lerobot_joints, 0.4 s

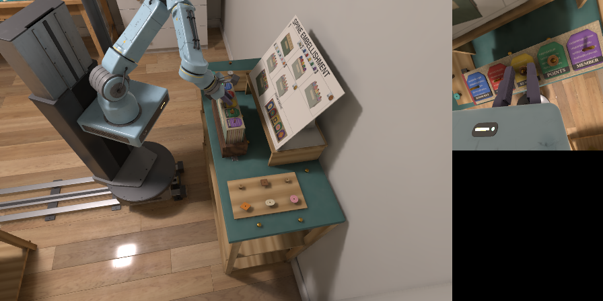R joints -63 51 -92 129 -58 -78 -73, 538 53 981, 61 20 -77, 31 -95 0, 22. Torso joints 459. Base. Camera 708 -609 1670, -14 54 -83, 95 30 4
{"j1.pos": -63.5, "j2.pos": 51.1, "j3.pos": -92.5, "j4.pos": 128.5, "j5.pos": -57.9, "j6.pos": -77.6, "j7.pos": -73.4, "grip.pos": 30, "t1.pos": 458.5, "forward.pos": 0.0, "left.pos": 0.0, "turn_left.pos": 0.0}

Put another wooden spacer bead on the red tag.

{"j1.pos": -67.0, "j2.pos": 50.4, "j3.pos": -96.2, "j4.pos": 126.2, "j5.pos": -61.9, "j6.pos": -77.5, "j7.pos": -68.0, "grip.pos": 30, "t1.pos": 458.2, "forward.pos": 0.0, "left.pos": 0.0, "turn_left.pos": 0.0}
